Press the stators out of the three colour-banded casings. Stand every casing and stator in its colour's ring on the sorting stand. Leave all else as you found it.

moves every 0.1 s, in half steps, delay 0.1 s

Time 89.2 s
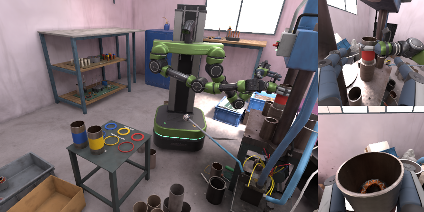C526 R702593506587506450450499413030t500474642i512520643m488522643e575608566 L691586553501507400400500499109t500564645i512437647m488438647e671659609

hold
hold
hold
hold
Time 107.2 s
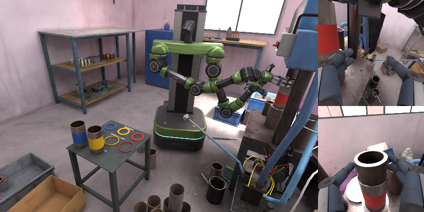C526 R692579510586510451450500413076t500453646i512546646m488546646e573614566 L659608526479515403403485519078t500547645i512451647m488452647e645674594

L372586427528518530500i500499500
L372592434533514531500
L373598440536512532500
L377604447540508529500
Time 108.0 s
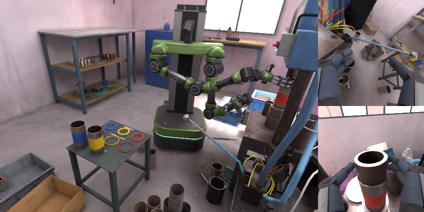C526 R692579510586510451450500413076t500453646i512546646m488546646e573614566 L619640506458539418416448518084t500551645i512450647m488450647e615682600

L418646478560490517500
L434654485561484514500
L446660489563478510500
L465664496561472507500
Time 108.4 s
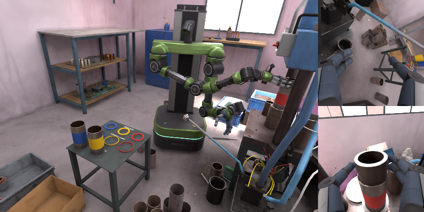C526 R692579510586510451450500413076t500453646i512546646m488546646e573614566 L605663502456559432422437495084t500551645i512450647m488450647e608683608

L481666500560468502500
L503666505557462497500
L521664508555458494500
L543658508552454489500
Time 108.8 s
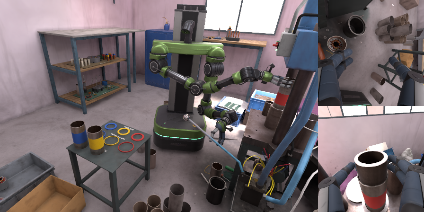C526 R692579510586510451450500413076t500453646i512546646m488546646e573614566 L601690502465579449427443462084t500551645i512450647m488450647e606682615

L561652511547450485500
L581642513542446481500
L598632517537444479500
L613620519531444478500
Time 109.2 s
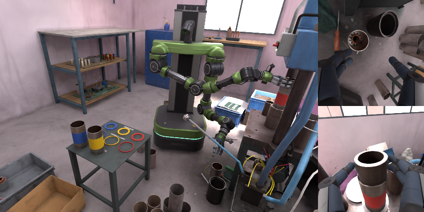C526 R692579510586510451450500413076t500453646i512546646m488546646e573614566 L610716504482592466439462431084t500551645i512450647m488450647e606682617

L624608521527444476500
L635594524524444473500
L645580528520444471500
L652566532517446471500
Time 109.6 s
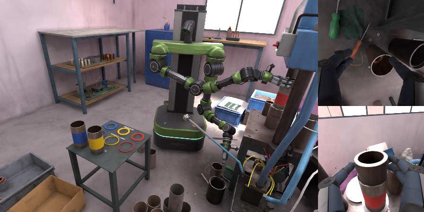C526 R692579510586510451450500413076t500453646i512546646m488546646e573614566 L629735507502598479460482410084t500551645i512450647m488450647e606682615

L655556537514448470500
L658544541511450469500
L659534547509452469500
L660524553509454469500
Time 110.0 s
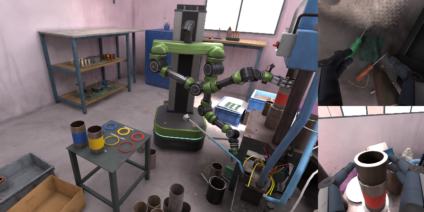C526 R692579510586510451450500413076t500453646i512546646m488546646e573614566 L654745512521597491486494401084t500551645i512450647m488450647e607683612

L660516560509456469500
L657508567509458469500
L652500570507462470500
L631494567507468474500
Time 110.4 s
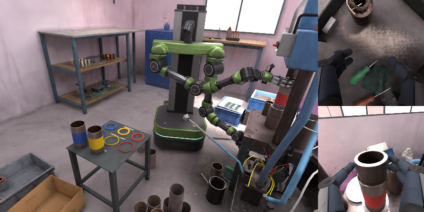C526 R692579510586510451451500413076t500453646i512546646m488546646e573614566 L679749521537593503510499401084t500551645i512450647m488450647e609683607

L603492556506474480500
L566492537503484486500
hold
hold
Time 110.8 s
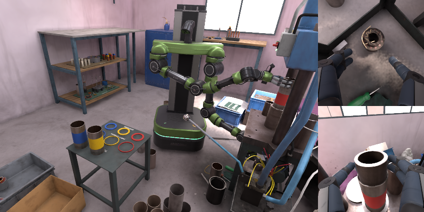C526 R692579510586510451451500413076t500453646i512546646m488546646e573614566 L697749530546588512525500403084t500551645i512450647m488450647e612682604

hold
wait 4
L499496498
hold
hold
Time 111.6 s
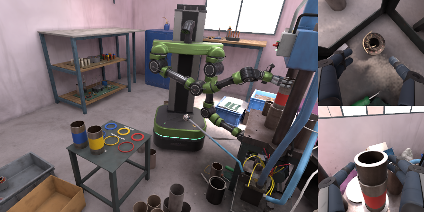C526 R692579510586510451450500413076t500453646i512546646m488546646e573614566 L699748531548587513527500404084t500551645i512450647m488450647e612682604

hold
L515518502
L531540504
L544558506
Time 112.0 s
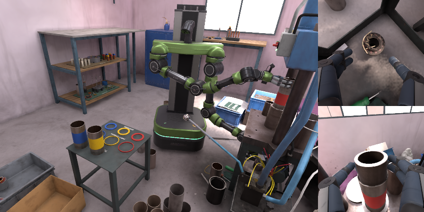C526 R692579510586510451450500413076t500453646i512546646m488546646e573614566 L700750531548587513526500404084t500551645i512450647m488450647e612682604

L546564506
L545558507
L539550506
L529536505
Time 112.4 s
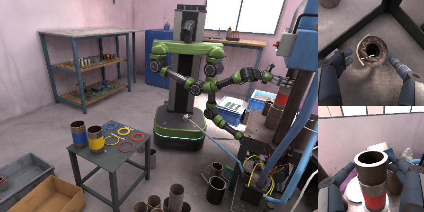C526 R692579510586510451450500413076t500453646i512546646m488546646e573614566 L708760532548587513527500404084t500551645i512450647m488450647e618682599

L521526503
L511516503
hold
L503500501
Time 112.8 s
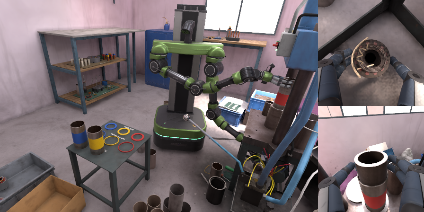C526 R692579510586510451450500413076t500453646i512546646m488546646e573614566 L711764532548587513527500404084t500551645i512450647m488450647e621681596

Lt500496500i500504500m500504500
Lt500495500i500505500m500505500
Lt500495500i500505500
Lt500495500i500505500m500505500
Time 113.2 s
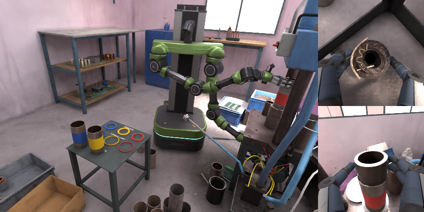C526 R692579510586510451450500413076t500453646i512546646m488546646e573614566 L711764532548587513527500404077t500548645i512453647m488453647e622681596

Lt500495500i500505500m500505500
Lt500495500i500505500m500505500
Lt500495500i500505500m500505500
Lt500495500i500505500m500505500
Lt500501500i500505500m500505500
Lt500494500
Lt500479496i500515498m500515498
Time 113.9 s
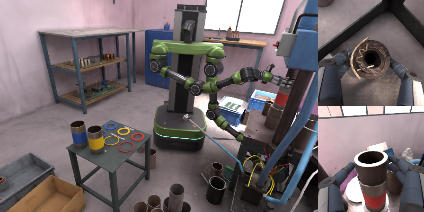C526 R692579510586510451450500413076t500453646i512546646m488546646e573614566 L711764532548587513527500404065t500542646i512460647m488460647e622681596

Lt500466490i500524495m500525495
Lt500463488i500528494m500528494
Lt500463488i500530493m500530493
hold
Lm500531492
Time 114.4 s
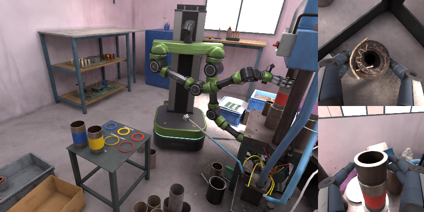C526 R692579510586510451450500413076t500453646i512546646m488546646e573614566 L712764532548587513527500404060t500539645i512461647m488461647e622681595

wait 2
L498488501
L498476501
L498456501
L495436496
L468422487502506499500
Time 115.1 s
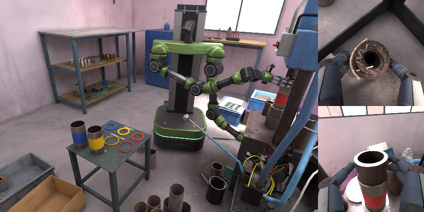C526 R692579510586511451451500413076t500453646i512546646m488546646e573614566 L711763533547587514527501404060t500539645i512461647m488461647e621681596

L427418477506514501500
L383436472511524503500
L355454468514530503500
L338472474514534503500
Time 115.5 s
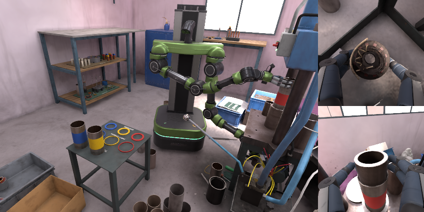C526 R692579510586510451450500413076t500453646i512546646m488546646e573614566 L702752530548587513521503402060t500539645i512461647m488461647e615682601

L332476480514534503500
L330474488515536502500
L328470497514536500500
L329466506513538499500
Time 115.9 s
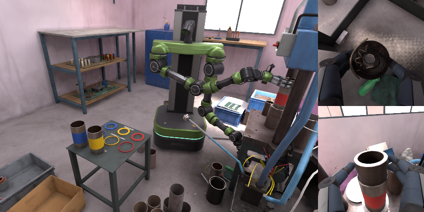C526 R692579510586510451450500413076t500453646i512546646m488546646e573614566 L676749527549587511502511401060t500539645i512461647m488461647e606683612

L331460513513538499500
L333452520511538498500
L334446521508540497500
L334440521505540497500
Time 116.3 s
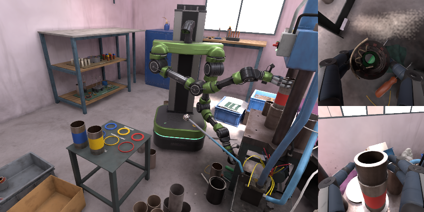C526 R692579510586510451450500413076t500453646i512546646m488546646e573614566 L653745528551585507484518403060t500539645i512461647m488461647e605681625

L335438516502542499500
L336442501498540501500
L338452483495540503500
L341472458490536506500
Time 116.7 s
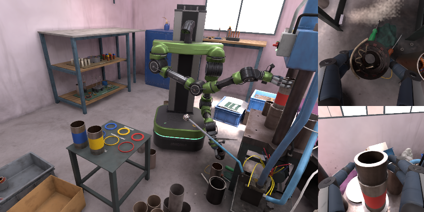C526 R692579510586510451450500413076t500453646i512546646m488546646e573614566 L624735531553584496461520410060t500539645i512461647m488461647e612679634

L348492434489534509500
L361512413489530512500
L372528396489526512500
L388542381487522513500
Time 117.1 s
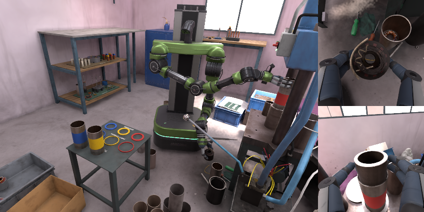C526 R692579510586510451450500413076t500453646i512546646m488546646e573614566 L599734522548586482444514418060t500539645i512461647m488461647e616681626

L402550373489520512500
L420560364487518510500
L435564362489516509500
L459560377490512506500
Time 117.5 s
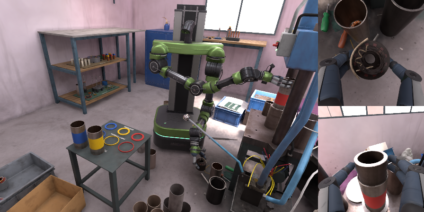C526 R692579510586510451450500413076t500453646i512546646m488546646e573614566 L583742503540587472434506425060t500539645i512461647m488461647e609683609

L476552402492508505500
L490548438
L496548467
L499546487
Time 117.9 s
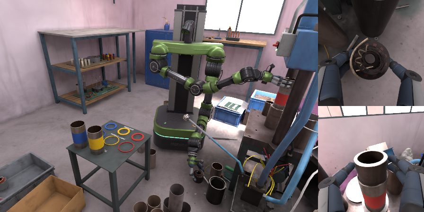C526 R692579510586510451450500413076t500453646i512546646m488546646e573614566 L577753486536587466430501428060t500539645i512461647m488461647e603681594

L500542496
L498530497
L498524501
L498516501
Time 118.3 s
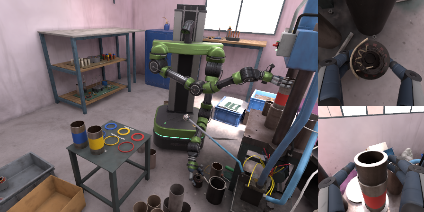C526 R692579510586510451450500413076t500453646i512546646m488546646e573614566 L577761484536587466430500428060t500539645i512461647m488461647e601681590

L500514500t500472493i500523495m500523495
L499506498t500490499i500508499m500508499
Lt500501500i500499500m500499500
Lt500502500i500498500m500498500
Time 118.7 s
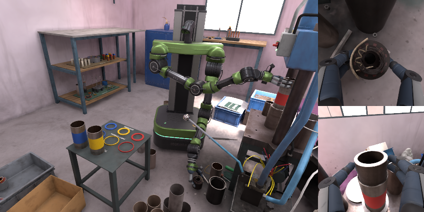C526 R692579510586510451450500413076t500453646i512546646m488546646e573614566 L577764484536587465430500428061t500539645i512461647m488460647e600680589

Lt500503500i500497500m500497500
Lt500504500i500497500m500497500
Lt500507500i500495500m500495500
Lt500505500i500496500m500497500
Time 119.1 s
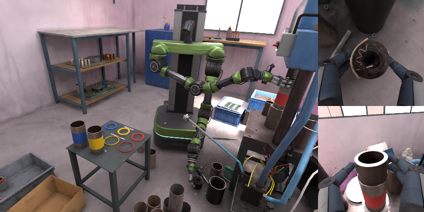C526 R692579510586510451450500413076t500453646i512546646m488546646e573614566 L577764484536587465430500429068t500542645i512458647m488457647e600680589

hold
Li500499500
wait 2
R490496506t500494500i500506500m500506500 L494484506t500505500i500495500m500495500
R478494514 L489468512
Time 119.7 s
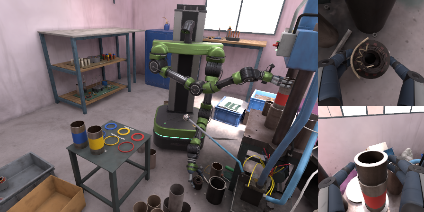C526 R692579510586510451450500413076t500453646i512546646m488546646e573614566 L577764484536587465430500428076t500547645i512454647m488454647e600680589

R458488524 L481446519i500496500m500496500
R439486531498500501500t500500499i500499500m500499500 L478426525t500503501i500497500m500497500
R409494528495500508500t500509500i500491500m500492500 L488400541500500496500t500510501i500490500m500489500
R387514519491502515500t500502500i500497500m500497500 L506382558499498491500t500518500i500481500m500481500
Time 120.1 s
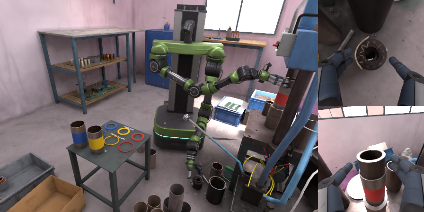C526 R687578513586510451451499413087t500448646i512551646m488551647e571619567 L575758487536587465430500428085t500552645i512450647m488450647e602681593

R376546495480504529500t500511500i500491500m500491500 L538384580499496484500
R376576471472506539500t500498500i500502500m500502500 L569398596500494481500
R377596454463508547500m500502500 L593416607501494478500
R379604446456508551500 L606428613500494477500
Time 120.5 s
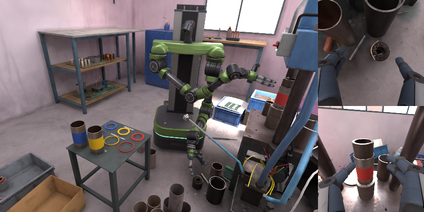C526 R669583513584517448450486415071t500456646i512544646m488544647e565631566 L579740498541584465431504428120t500569645i512432647m488432647e607683606

R378606444452510556500 L610436615499492475500
R378606444449512558500 L614438615499492475500
R378606444446514560500 L617436611497494473500
R380606443447514562500 L617434608498494471500
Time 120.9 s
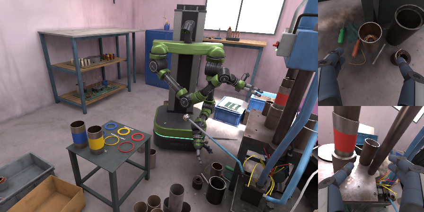C526 R652598506576525440454457423079t500451646i512548646m488548647e557641565 L594730513551579466434510426121t500570645i512431647m488431647e617681624

R380606440448514563500 L617428601498494466500
R380606440451516566500 L613424594498494466500
R380606440456516565500 L597428576499496468500
R379606441459518566500 L578438557499496472500
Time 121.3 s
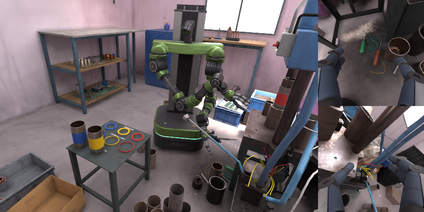C526 R630617495560529426472421446080t500451646i512548646m488548647e549650568 L615718531565568467439520423121t500570645i512431647m488431647e624675643

R380604443463518566500 L549458533
R378604444468518565500 L525478517500498488500
R377604447473518566500
R374604446476518567500
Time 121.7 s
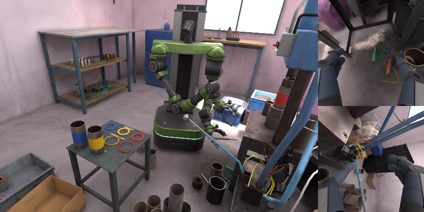C526 R610634486542530415499406466080t500451646i512548646m488548647e542659573 L625710539573560467443527422121t500570645i512431647m488431647e625670651

R375602444480516567500
R385600437484514562500
R422588409489512547500
R464576386
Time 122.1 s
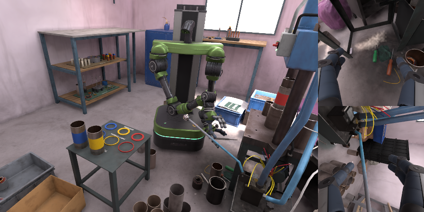C526 R590650477523532408530408476080t500451646i512548646m488548647e535665577 L626709539574559467443528422121t500570645i512431647m488431647e625670651

R495554383497504514500 L500498500
R508540400
R509522435
hold
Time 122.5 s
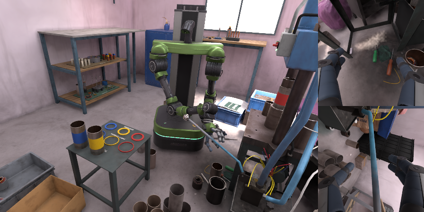C526 R586661459516532407541412477080t500451646i512548646m488548647e535661570 L626710539574559467443528422121t500570645i512431647m488431647e625670651

hold
R501498497
hold
hold
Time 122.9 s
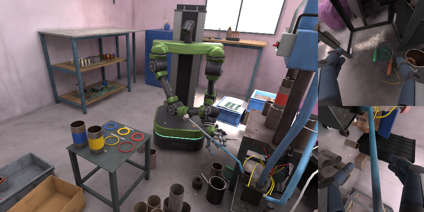C526 R587663455516532407541412477080t500451646i512548646m488548647e536659568 L626709539574559467443528422121t500570645i512431647m488431647e625670651

hold
hold
R500498500
R502498499
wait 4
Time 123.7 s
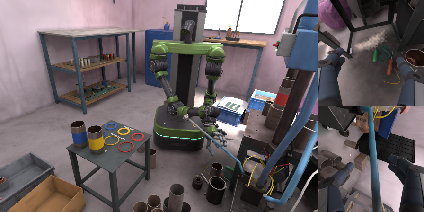C526 R587663455516532407541412477080t500451646i512548646m488548647e536658568 L626709539574559467443528422121t500570645i512431647m488431647e625670651

R486518508
R474540514
R463560521
R462564522
R463568521
